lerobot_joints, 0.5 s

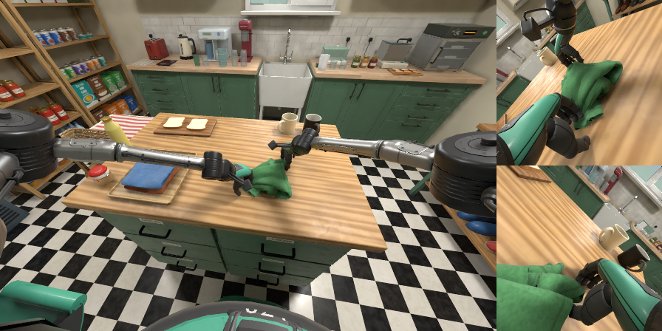R joints 87 19 -115 64 -115 37 -125, 636 -68 914, 0 0 -100, 98 19 0, 44, tips 15 18 124, 21 76 125, 4 77 125, -12 77 122, -28 79 109. L joints 90 45 -117 109 43 -39 62, 470 90 920, 0 -1 -100, -88 47 0, 35, tips 15 -22 124, 21 -72 125, 4 -72 125, -12 -73 122, -27 -75 109. Torso joints 358. Base. Head 9 43. Camera 94 13 1419, 70 11 -70, 15 -99 0
{"right_j1.pos": 87.0, "right_j2.pos": 18.7, "right_j3.pos": -114.6, "right_j4.pos": 63.5, "right_j5.pos": -114.6, "right_j6.pos": 37.1, "right_j7.pos": -125.3, "right_grip.pos": 46, "right_thumb_x.pos": 15.1, "right_thumb_y.pos": 17.7, "right_thumb_z.pos": 124.2, "right_index_x.pos": 21.0, "right_index_y.pos": 76.3, "right_index_z.pos": 125.2, "right_middle_x.pos": 4.0, "right_middle_y.pos": 76.6, "right_middle_z.pos": 125.1, "right_ring_x.pos": -12.4, "right_ring_y.pos": 77.0, "right_ring_z.pos": 121.7, "right_little_x.pos": -27.6, "right_little_y.pos": 78.8, "right_little_z.pos": 109.4, "left_j1.pos": 89.9, "left_j2.pos": 45.5, "left_j3.pos": -116.6, "left_j4.pos": 109.3, "left_j5.pos": 42.7, "left_j6.pos": -39.2, "left_j7.pos": 62.0, "left_grip.pos": 37, "left_thumb_x.pos": 14.7, "left_thumb_y.pos": -21.6, "left_thumb_z.pos": 123.9, "left_index_x.pos": 20.9, "left_index_y.pos": -72.0, "left_index_z.pos": 125.3, "left_middle_x.pos": 4.1, "left_middle_y.pos": -71.8, "left_middle_z.pos": 124.8, "left_ring_x.pos": -12.4, "left_ring_y.pos": -72.9, "left_ring_z.pos": 121.6, "left_little_x.pos": -27.5, "left_little_y.pos": -75.0, "left_little_z.pos": 109.4, "t1.pos": 358.2, "forward.pos": 0.0, "left.pos": 0.0, "turn_left.pos": 0.0, "pan.pos": 8.6, "tilt.pos": 43.0}

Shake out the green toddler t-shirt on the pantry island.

{"right_j1.pos": 86.3, "right_j2.pos": 18.1, "right_j3.pos": -114.6, "right_j4.pos": 62.3, "right_j5.pos": -114.0, "right_j6.pos": 36.7, "right_j7.pos": -126.1, "right_grip.pos": 46, "right_thumb_x.pos": 15.2, "right_thumb_y.pos": 17.1, "right_thumb_z.pos": 124.1, "right_index_x.pos": 21.0, "right_index_y.pos": 75.6, "right_index_z.pos": 125.3, "right_middle_x.pos": 4.1, "right_middle_y.pos": 76.7, "right_middle_z.pos": 125.2, "right_ring_x.pos": -12.5, "right_ring_y.pos": 76.8, "right_ring_z.pos": 121.7, "right_little_x.pos": -27.5, "right_little_y.pos": 78.6, "right_little_z.pos": 109.4, "left_j1.pos": 89.2, "left_j2.pos": 45.1, "left_j3.pos": -116.6, "left_j4.pos": 108.4, "left_j5.pos": 42.2, "left_j6.pos": -38.8, "left_j7.pos": 62.1, "left_grip.pos": 37, "left_thumb_x.pos": 14.7, "left_thumb_y.pos": -21.3, "left_thumb_z.pos": 124.0, "left_index_x.pos": 20.9, "left_index_y.pos": -72.2, "left_index_z.pos": 125.3, "left_middle_x.pos": 4.1, "left_middle_y.pos": -72.7, "left_middle_z.pos": 125.8, "left_ring_x.pos": -12.4, "left_ring_y.pos": -73.2, "left_ring_z.pos": 121.7, "left_little_x.pos": -27.4, "left_little_y.pos": -75.3, "left_little_z.pos": 109.4, "t1.pos": 358.0, "forward.pos": 0.0, "left.pos": 0.0, "turn_left.pos": 0.0, "pan.pos": 8.6, "tilt.pos": 42.9}
